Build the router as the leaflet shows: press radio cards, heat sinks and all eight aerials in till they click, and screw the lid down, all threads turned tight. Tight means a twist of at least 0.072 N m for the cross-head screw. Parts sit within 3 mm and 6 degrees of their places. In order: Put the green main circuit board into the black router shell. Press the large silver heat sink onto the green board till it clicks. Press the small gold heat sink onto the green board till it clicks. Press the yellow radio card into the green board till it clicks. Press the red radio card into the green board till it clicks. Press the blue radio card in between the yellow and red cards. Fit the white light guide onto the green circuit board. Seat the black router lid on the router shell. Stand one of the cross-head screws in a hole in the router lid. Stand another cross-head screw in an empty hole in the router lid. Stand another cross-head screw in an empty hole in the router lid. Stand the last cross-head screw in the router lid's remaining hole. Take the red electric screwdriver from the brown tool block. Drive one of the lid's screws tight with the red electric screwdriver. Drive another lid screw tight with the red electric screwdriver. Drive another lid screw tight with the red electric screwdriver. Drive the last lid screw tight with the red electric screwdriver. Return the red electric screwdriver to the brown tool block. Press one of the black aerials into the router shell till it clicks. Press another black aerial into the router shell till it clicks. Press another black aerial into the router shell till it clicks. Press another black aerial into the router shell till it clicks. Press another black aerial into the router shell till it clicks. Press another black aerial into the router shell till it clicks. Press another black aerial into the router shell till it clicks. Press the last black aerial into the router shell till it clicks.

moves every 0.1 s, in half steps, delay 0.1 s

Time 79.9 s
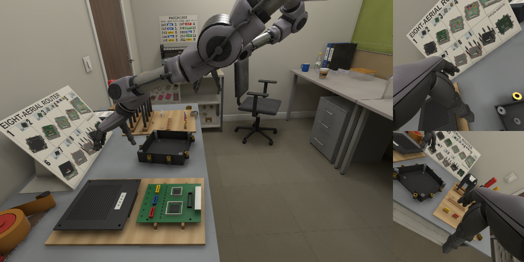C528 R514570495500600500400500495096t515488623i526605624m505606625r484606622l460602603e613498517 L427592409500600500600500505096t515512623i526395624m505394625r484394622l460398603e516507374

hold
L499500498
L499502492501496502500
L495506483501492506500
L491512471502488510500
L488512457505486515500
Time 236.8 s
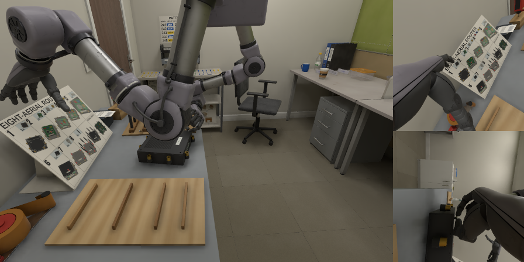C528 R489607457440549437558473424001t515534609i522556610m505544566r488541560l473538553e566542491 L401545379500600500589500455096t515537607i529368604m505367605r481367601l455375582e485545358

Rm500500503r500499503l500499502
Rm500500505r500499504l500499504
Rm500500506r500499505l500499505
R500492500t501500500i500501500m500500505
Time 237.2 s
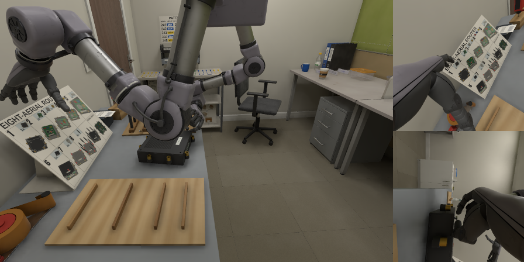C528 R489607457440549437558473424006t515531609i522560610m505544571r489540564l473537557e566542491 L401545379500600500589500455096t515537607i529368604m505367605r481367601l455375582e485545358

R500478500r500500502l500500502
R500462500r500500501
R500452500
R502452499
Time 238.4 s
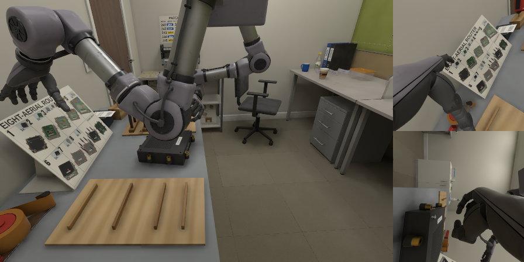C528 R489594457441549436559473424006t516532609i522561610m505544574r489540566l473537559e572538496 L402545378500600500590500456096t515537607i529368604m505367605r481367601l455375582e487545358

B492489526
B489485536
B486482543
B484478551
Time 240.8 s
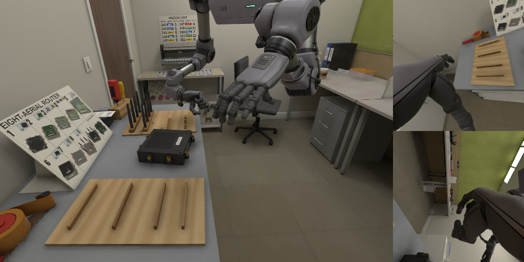C528 R507594476527549417595473515006t516532609i522561610m505544574r489540566l473537559e513538567 L534546361500600500582500557096t515537607i529368604m505367605r481367601l455375582e592545426

hold
hold
R481504505505506502500t500501500i500499500
R461510514513514506500t500502499i500498499
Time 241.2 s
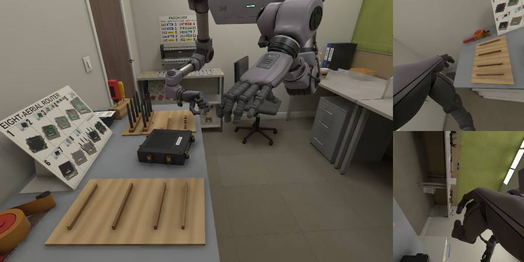C528 R505594476526551418595473514006t516532609i522561610m505544574r489540566l473537559e511537568 L535545361500600500582500558096t515537607i529368604m505367605r481367601l455375582e592545427

R438516523524526510500t500504499i500497499m500500498r500501498l500501498
R421524526534538513500t500501500i500499500m500500501r500500501l500500501
R409526528542546514500i500501501m500500501r500500501l500500501
R403528527548550510500
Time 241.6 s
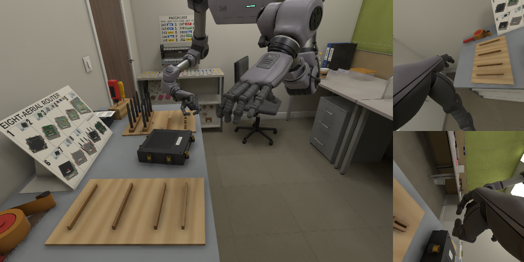C528 R488600483501571430597482483003t516534608i522559609m505544574r489540566l473538559e504532577 L535545362500600500582500558096t515537607i529368604m505367605r481367601l455375582e592545427

R399530526550552505500
R398530523549552502500
R402528520545546498500
R410526517537540495500
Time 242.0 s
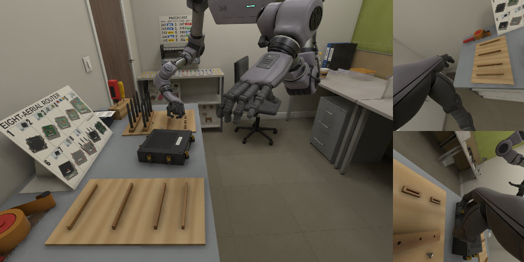C528 R465607489481591464583495445004t516533608i522560610m505544574r489540566l473538560e497532576 L535545362500600500582500558096t515537607i529368604m505367605r481367601l455375582e592545427

R431520513526528496500
R454514510514516497500
R478508506507508499500
hold
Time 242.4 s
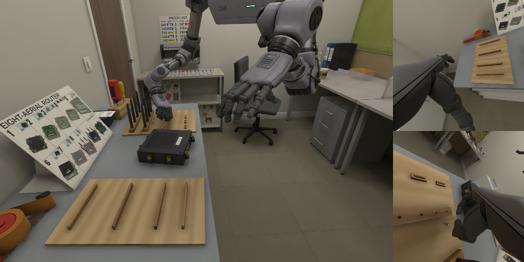C528 R454610492480596478574501433004t516533608i522560610m505544574r489540566l473538560e492533573 L535545362500600500582500558096t515537607i529368604m505367605r481367601l455375582e592545427

R500500500
hold
R498502499
R495518496
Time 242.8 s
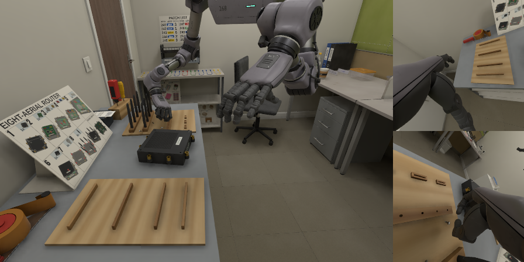C528 R454611492480596479574501433004t516533608i522560610m505544574r489540566l473538560e492533573 L535545362500600500582500558096t515537607i529368604m505367605r481367601l455375582e592545427

R491534490
R491536490
R492532494
R496524498
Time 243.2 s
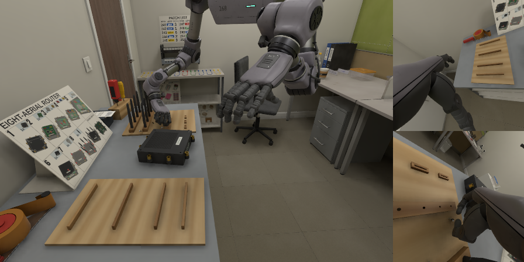C528 R452618490480596479574501433004t516533608i522560610m505544574r489540566l473538560e493537567 L535545362500600500582500558096t515537607i529368604m505367605r481367601l455375582e592545427

R498516499
R500510500
Rt500501500i500498500
Rt500505500i500495500
R500504500
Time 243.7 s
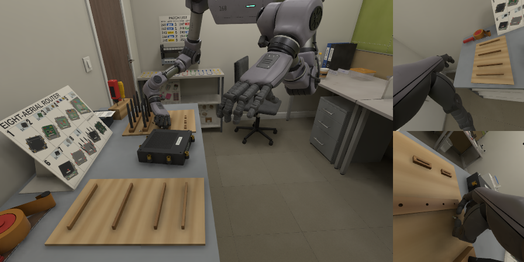C528 R452620490480596479574501433003t516534608i522559610m505544574r489540566l473538560e493538565 L535545362500600500582500558096t515537607i529368604m505367605r481367601l455375582e592545427

Ri500495500
Rt500503500i500495500
Rt500503500i500495500
R498506504t500500499i500498499
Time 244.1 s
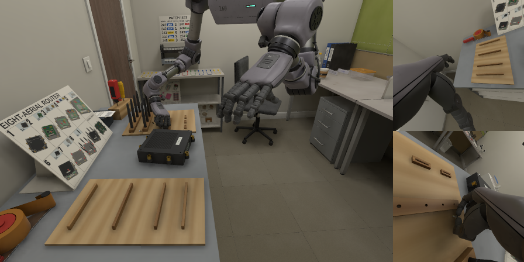C528 R452620490480596478574500433000t516538609i522556610m505544574r489540566l473538560e493538565 L535545362500600500582500558096t515537607i529368604m505367605r481367601l455375582e592545427

Rt501502498i500497497m500500498r500500498l500500498
Rm500500497r500500497
R500500500500500500500t501503498i500496498m500500497l500500497
Rm500500497r500500497
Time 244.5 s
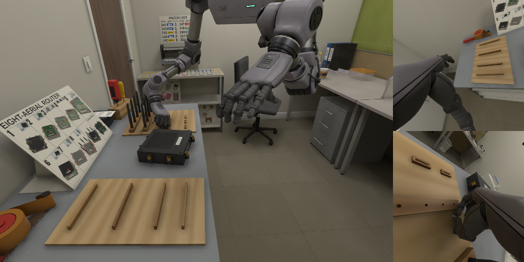C528 R452620489480596478574500433000t516538608i522556609m505544572r489540564l473538558e493538565 L535545362500600500582500558096t515537607i529368604m505367605r481367601l455375582e592545427

Rm500500497r500500497l500500498
Rm500500497l500500498
Rt500503499i500497499
Rt500501500i500499500m500500501l500501500
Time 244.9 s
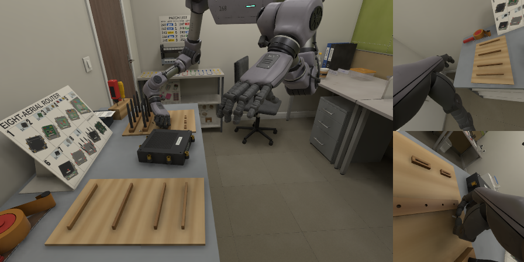C528 R452620489480596478574500433000t516537608i522555609m505544569r489540561l473538555e493538565 L535545362500600500582500558096t515537607i529368604m505367605r481367601l455375582e592545427

Rt500499500i500501500r500500501l500500501
hold
Ri500502500
Rt500498500
